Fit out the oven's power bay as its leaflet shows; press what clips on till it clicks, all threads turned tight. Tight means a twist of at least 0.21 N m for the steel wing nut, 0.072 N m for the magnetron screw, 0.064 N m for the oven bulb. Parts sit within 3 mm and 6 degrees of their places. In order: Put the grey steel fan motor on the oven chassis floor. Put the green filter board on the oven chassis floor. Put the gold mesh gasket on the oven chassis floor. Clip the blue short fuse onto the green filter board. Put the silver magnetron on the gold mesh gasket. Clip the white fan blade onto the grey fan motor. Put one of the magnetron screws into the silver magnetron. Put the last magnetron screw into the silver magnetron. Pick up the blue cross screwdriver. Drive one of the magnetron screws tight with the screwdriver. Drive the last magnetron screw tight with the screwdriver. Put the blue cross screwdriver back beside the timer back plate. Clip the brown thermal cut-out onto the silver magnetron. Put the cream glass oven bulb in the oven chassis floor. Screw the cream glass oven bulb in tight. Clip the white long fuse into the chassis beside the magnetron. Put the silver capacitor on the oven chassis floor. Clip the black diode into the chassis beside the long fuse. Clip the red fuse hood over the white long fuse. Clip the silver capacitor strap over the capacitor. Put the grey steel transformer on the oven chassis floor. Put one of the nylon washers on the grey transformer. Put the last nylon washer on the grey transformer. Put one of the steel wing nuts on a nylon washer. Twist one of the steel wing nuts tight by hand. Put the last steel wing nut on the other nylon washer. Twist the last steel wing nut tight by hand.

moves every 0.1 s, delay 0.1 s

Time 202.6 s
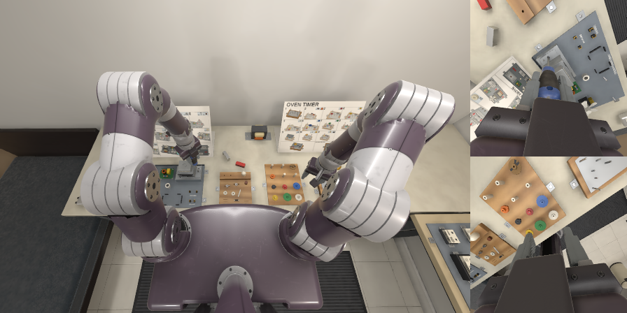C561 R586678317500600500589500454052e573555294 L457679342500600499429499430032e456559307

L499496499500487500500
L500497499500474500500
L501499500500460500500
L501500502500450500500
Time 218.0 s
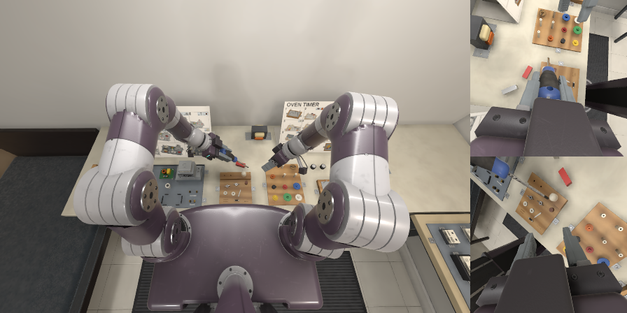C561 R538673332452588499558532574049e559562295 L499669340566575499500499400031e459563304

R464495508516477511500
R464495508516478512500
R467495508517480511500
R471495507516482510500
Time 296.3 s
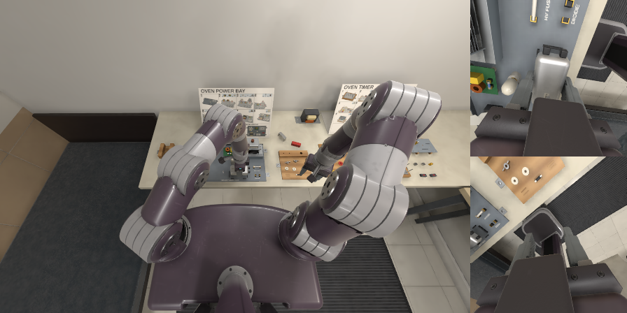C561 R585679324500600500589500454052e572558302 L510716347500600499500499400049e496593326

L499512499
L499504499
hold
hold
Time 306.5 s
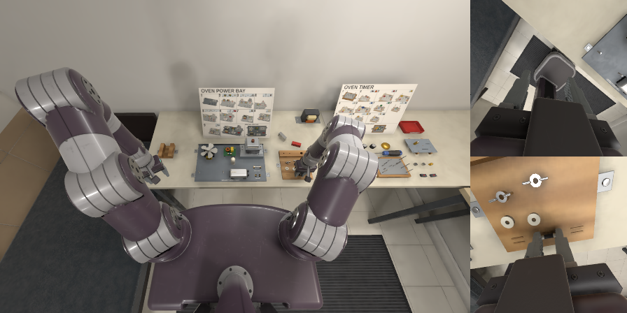C561 R593724346501600500600499500025e582603325 L421680323500600500588500548062e430556307

R483474498500502500500
R467476497500503500500
R454482497500504501500
R447488497500505501500
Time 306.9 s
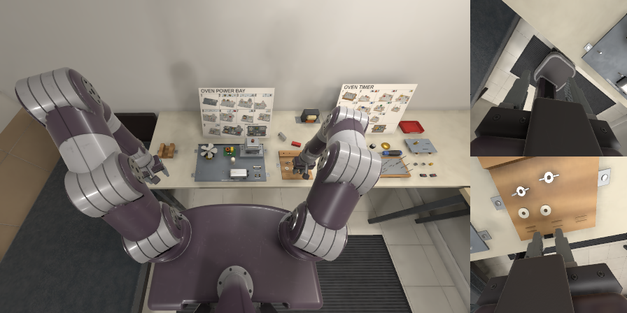C561 R586714346502600500600498497025e576592325 L421680323500600500588500548062e430556307

R444492496499506501500
R444493496500506501500
R444493496500505501500
R444493495500505502500
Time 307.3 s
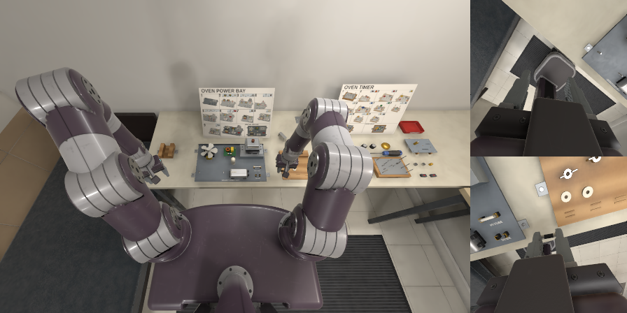C561 R563709345502600500599498489025e560586326 L422680323500600500588500548062e430556307

R443494495500505502500
R443494496500505501500
R443493496499505501500
R443493495499506501500
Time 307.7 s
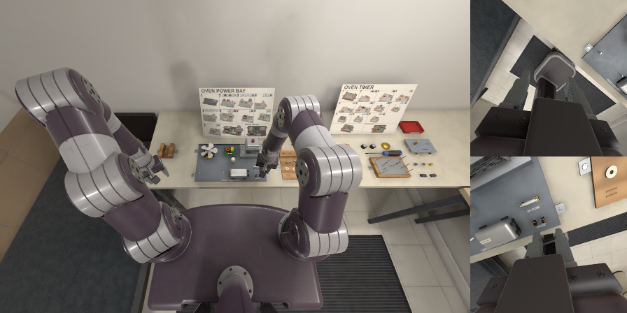C561 R539706344501600501598499481025e541583324 L422680323500600500588500548062e430556307

R443493495500506502500
R444494496500506502500
R448497496500505501500
R454500496500504501500
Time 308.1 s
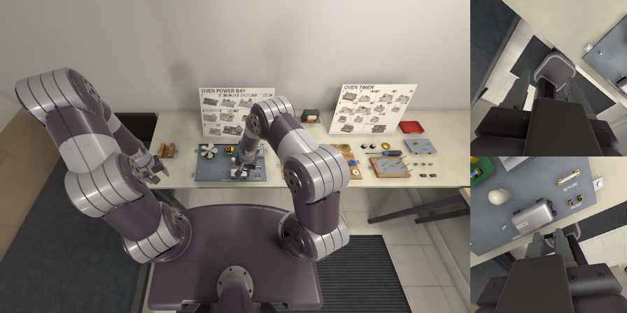C561 R515702343501600500596499472025e525581320 L422680323500600500588500548062e431556307

R465505497500503502500
R478509498500502502500
R490507498500501501500
R497503498
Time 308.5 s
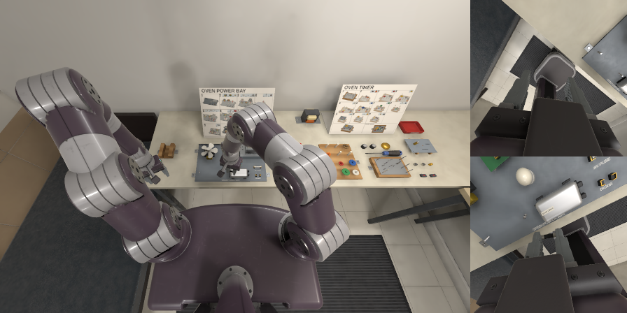C561 R500704342500600500595500468025e516585317 L422680323500600500588500548062e431556307

R500501499
hold
hold
hold
R501501500
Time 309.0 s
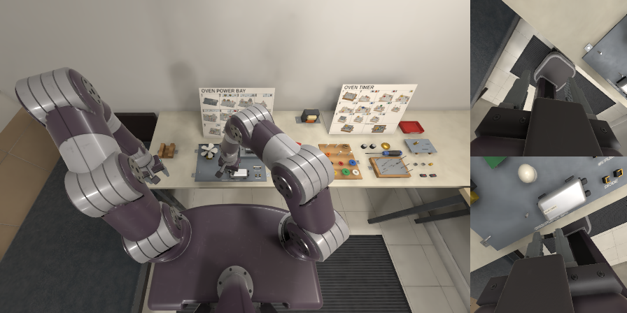C561 R499704342500600500595500468025e515585317 L422680323500600500588500548062e431556307

R502501500
hold
hold
hold
B500497502
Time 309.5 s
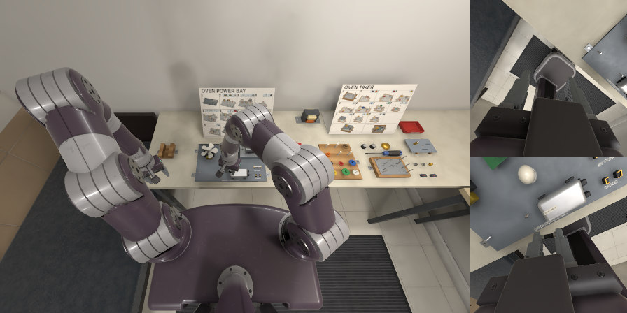C561 R499704342500600500595500468025e515585317 L422680323500600500588500548062e431556307

B500489508
B500477516
B500465524
B500455531
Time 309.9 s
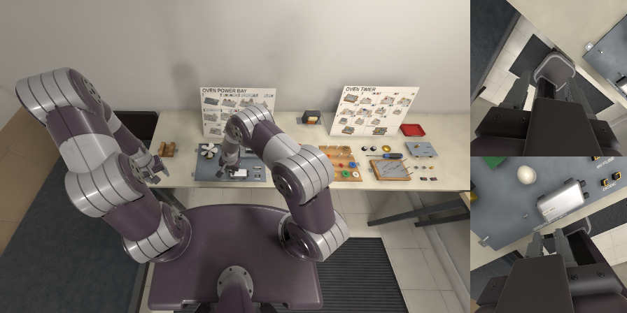C561 R501704342501600500595499468025e518585317 L423680323500600500588499548062e434555307

B500446537
B500440541
B501437544
B501435545
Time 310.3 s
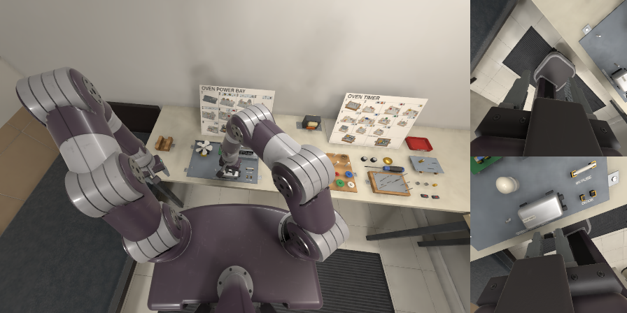C561 R500704342500600500595500468025e515585318 L422680323500600500588500548062e431555308

R498500498 B501437544
B501441541
L493501494500500499500 B501447536
B500455531
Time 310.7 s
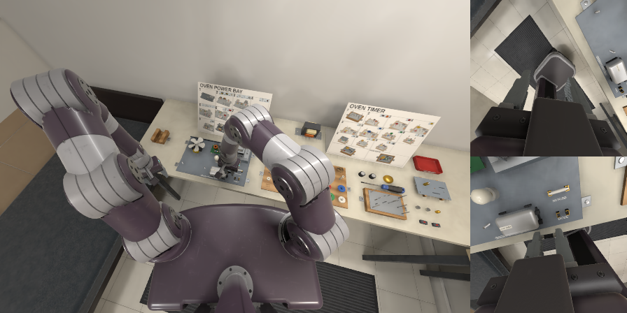C561 R496704339499600500595501468025e511584313 L419679320499600500588501548062e427555302

L497502499 B500466524
B500477516
B500489508
hold
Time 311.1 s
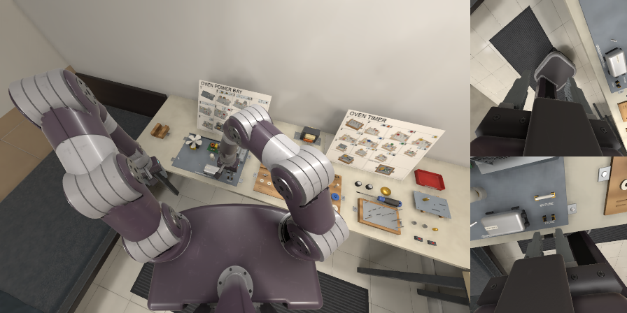C561 R496704339500600500595500468025e509584313 L418679320499600500588501548062e425555304

hold
hold
hold
hold
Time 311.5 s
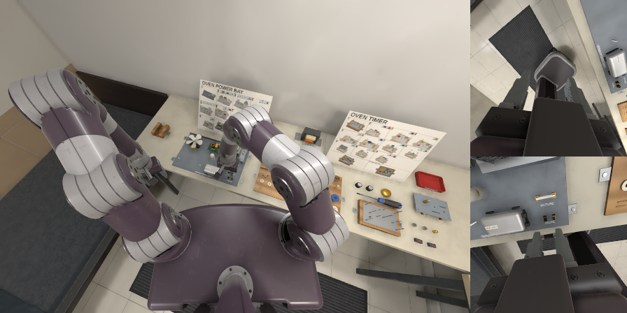C561 R497704339500600500595500468025e512584313 L420680320500600500588500548062e428555303

hold
hold
hold
hold
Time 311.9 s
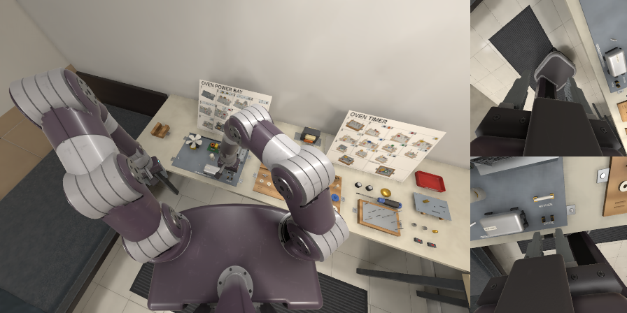C561 R497704339500600500595500468025e511584313 L419679320499600500588501548062e426555303

R499510499
R500520499
R499526500
R499528500
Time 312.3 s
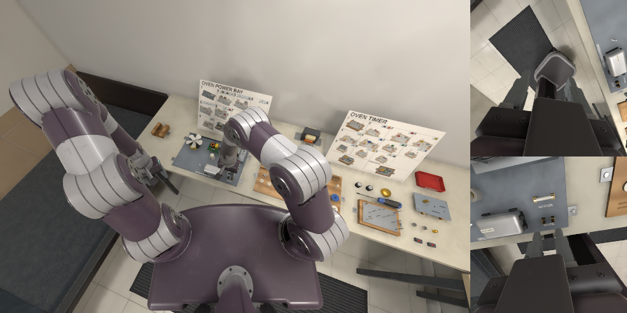C561 R497708339500600500595500468025e511588315 L420679320500600500588500548062e427555304

R499525500
R499518499
R499509499
R499503498
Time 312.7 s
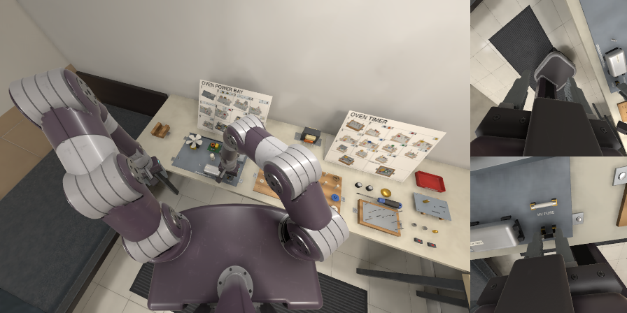C561 R497719340500600500595500468025e509597316 L420679320500600500588500548062e427555303

hold
hold
R499501499
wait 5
R497500499
hold
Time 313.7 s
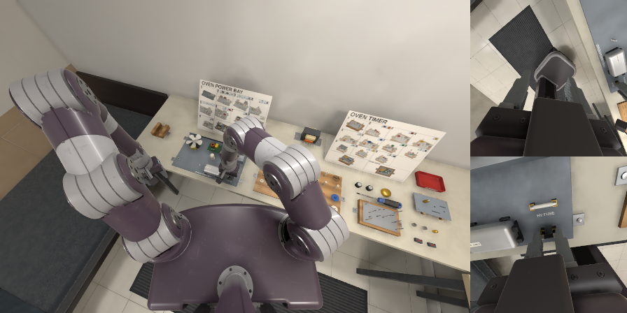C561 R497719340500600500595500468025e509598317 L420679320500600500588500548062e427555303

R498500498
hold
hold
R499501499
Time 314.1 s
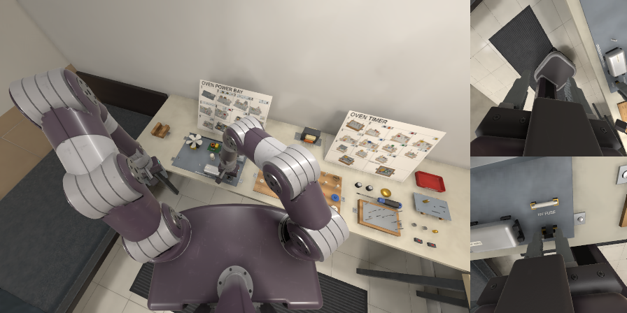C561 R496719339500600500595500468025e509598316 L420679320500600500588500548062e427555303

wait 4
R500502499
R501503499
hold
hold
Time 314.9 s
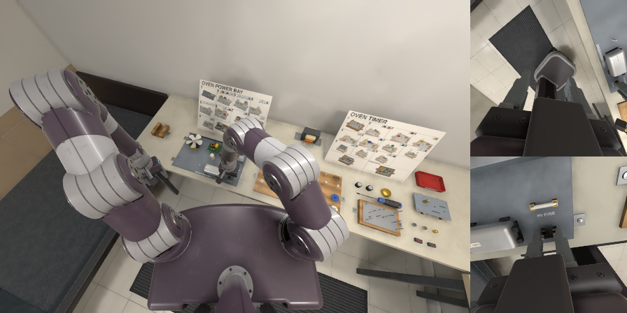C561 R497720340500600500595500468025e509598317 L420679320500600500588500548062e427555303

hold
R499502498
R499504499
hold
R499502499
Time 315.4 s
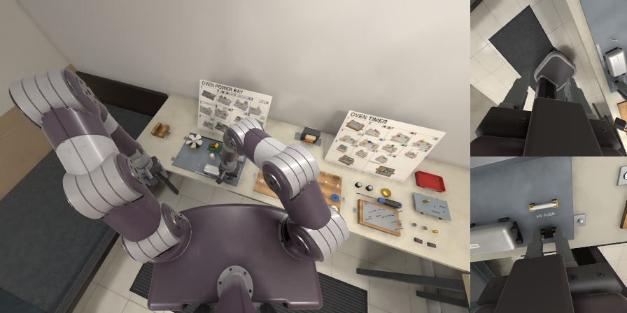C561 R497721340500600500595500468025e509599317 L420679320500600500588500548062e427555303

R500501498
R500501498
R500502498
R499502498
R499503498
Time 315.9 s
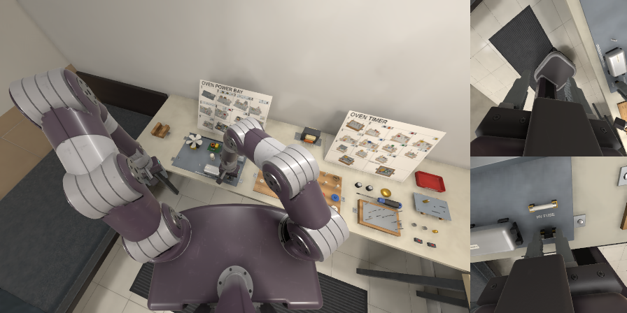C561 R497721340500600500595500467025e509599317 L420679320500600500588500548062e427555303

R499504498
R499504498
R499505498
R499505498
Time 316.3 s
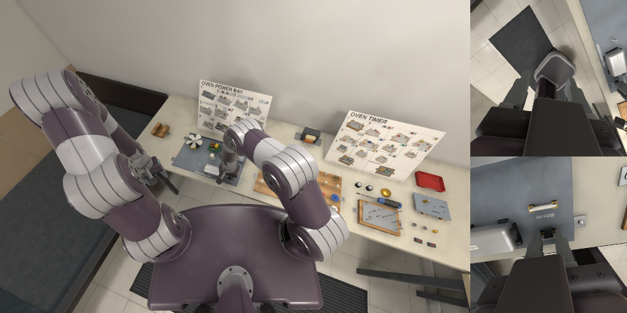C561 R497722340500600500595500467025e509600317 L420679320500600500588500548062e427555303

R499505498
R499504498
hold
hold
R499502498500500499513
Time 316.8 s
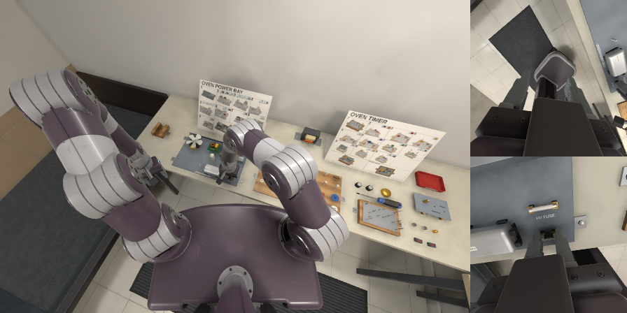C561 R497722340500600500595500467025e509600317 L420679320500600500588500548062e427555303

R499501498
hold
R499499499
R499490499
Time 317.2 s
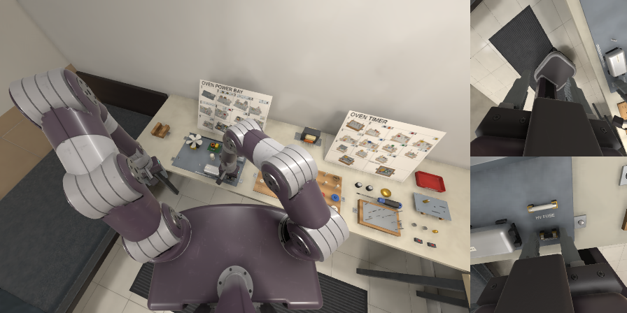C561 R497722339501600500595500467038e509601317 L420679320500600500588500548062e427555303

R501481500
R511476503
R522477508500502500500
R535483513499505500500
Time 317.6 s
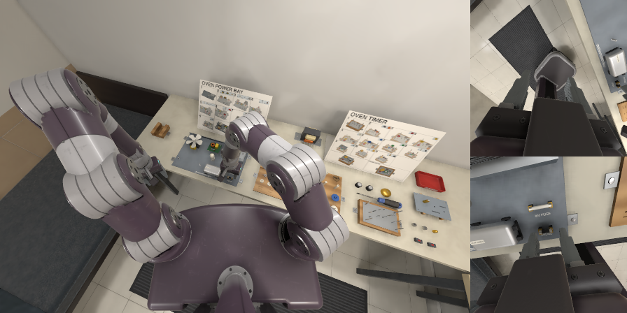C561 R501714341500600501594500467038e511594317 L420679320500600500588500548062e427555303

R543490516499506500500
R547494518500506499500
R548496517500506499500
R547496517501507499500
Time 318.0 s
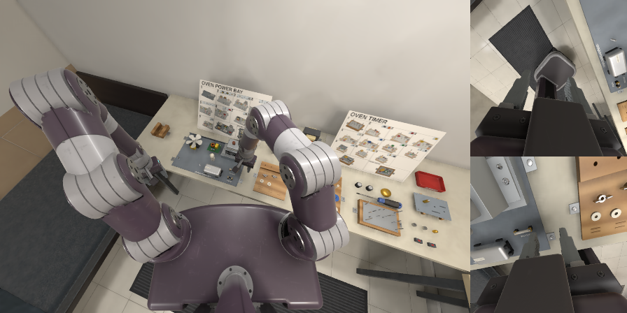C561 R519709348500600499591500459038e524588321 L420679320500600500588500548062e427555303

R547496517501507499500
R547496517500506499500
R548497518500506499534
R548497518500506499500
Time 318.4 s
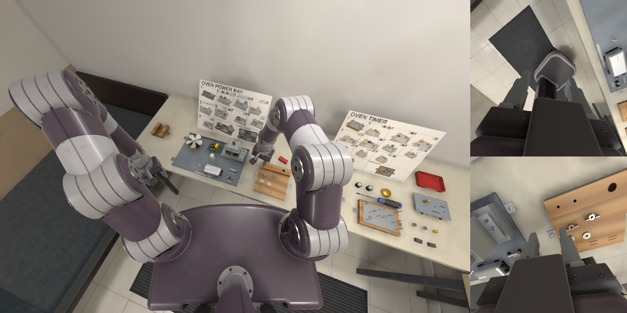C561 R540707356499600499587500451038e539587325 L419679320500600500588500548062e427555303

R548496517501506499500
R547497517501506498500
R546500517500507498500
R540507514500506499500
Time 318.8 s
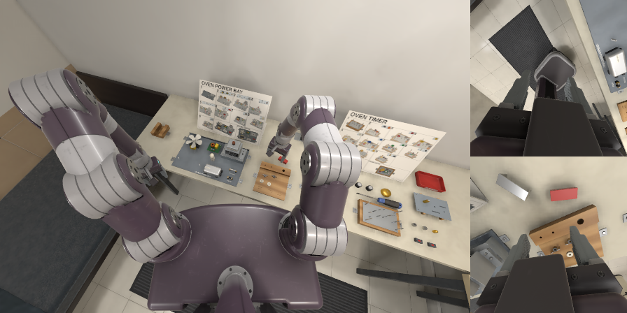C561 R560706363500600500582500443072e553588327 L419679320500600500588500548062e426555303

R533514511501504499500
R522517507501502499500
R512516504501502499500
R504511500
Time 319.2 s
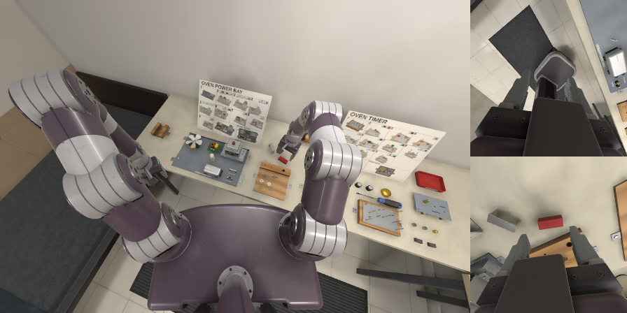C561 R573712368500600500579500439072e563595329 L419679320500600500588501548062e426555303

hold
hold
hold
hold
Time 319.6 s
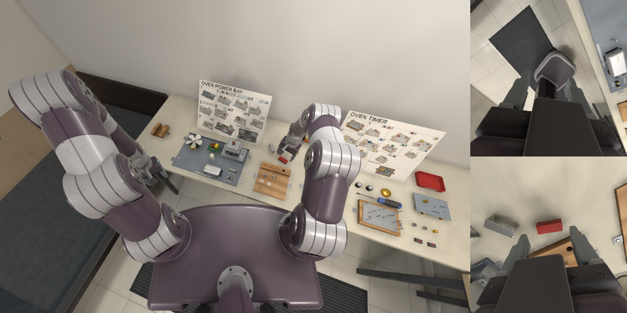C561 R574713368500600500579500438072e564597330 L419679320500600500588500548062e426555303

R499507498
R499514497
R499518496
R499518497
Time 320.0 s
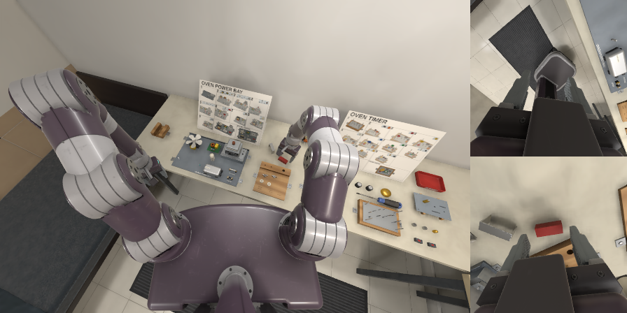C561 R574717368500600500579500438072e564600330 L419679320500600500588501548062e426555303

R498516498
R498513498
R499510498
R499507499
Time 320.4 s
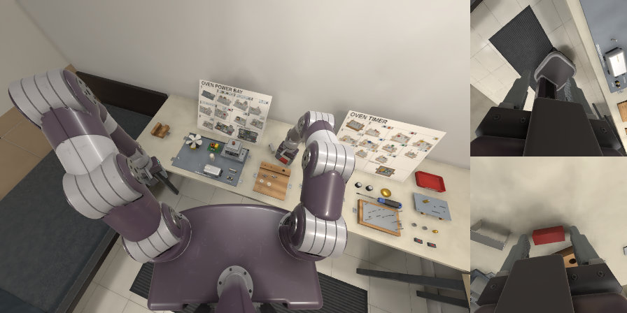C561 R573724368500600500579500438072e564606331 L419679320500600500588501548062e426555303

R499504498
hold
hold
R499500498500500500460
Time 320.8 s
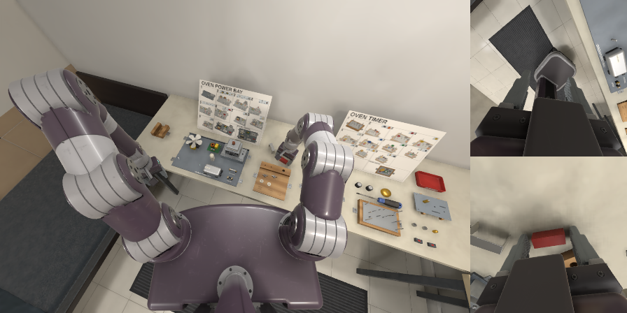C561 R573726368500600500579500438072e564608331 L419679320500600500588501548062e426555303

R499500498500500500460
R499500499500500500460
R499500499500500500490
R499500498500500500490
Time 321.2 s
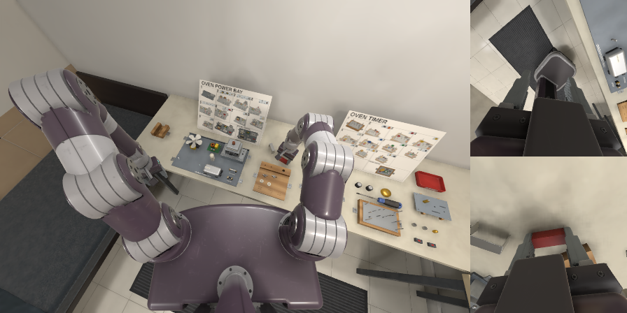C561 R573726368500600500579500438053e564609331 L419679320500600500588501548062e426555303

R499500498500500500490
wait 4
R497489498
R496477498500499500500
R493466498
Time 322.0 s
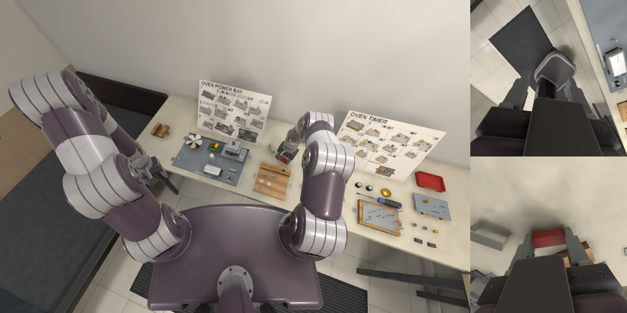C561 R573721367500600500579500439053e563604330 L419679320500600500588501548062e426555303

R489461496500499500500
R477462494499497500500
R464469491499496500500
R455483489499494500500
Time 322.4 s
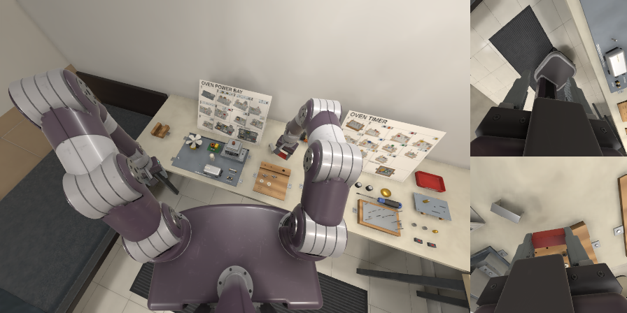C561 R566707366500600500581500441053e560592328 L419679320500600500588501548062e426555303

R450495488499493500500
R448502488500493500500
R447505488500493501500
R447506487500493501500 L499501498
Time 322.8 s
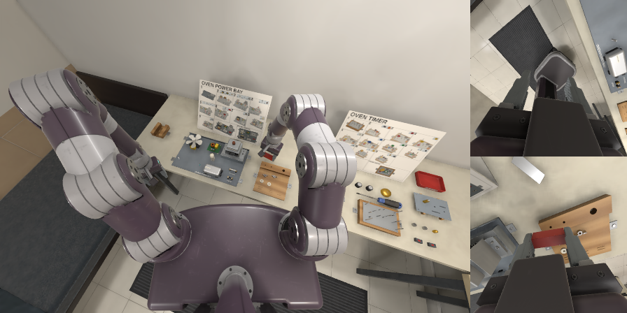C561 R545705362501600500586499449053e547586327 L419679320500600500588501548062e426555303

R447506487500494500500
R447505487500494500500
R447506487500493501500
R448507487500492501500
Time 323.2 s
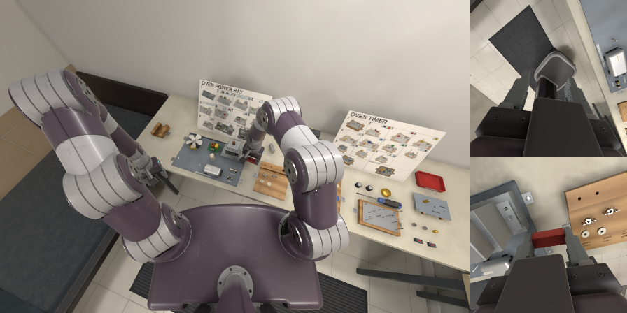C561 R523707357501600500591499458053e531588325 L419679320500600500588501548062e427555303

R449509487500493501500
R456514489500495501500
R465519491500496501500
R480521494
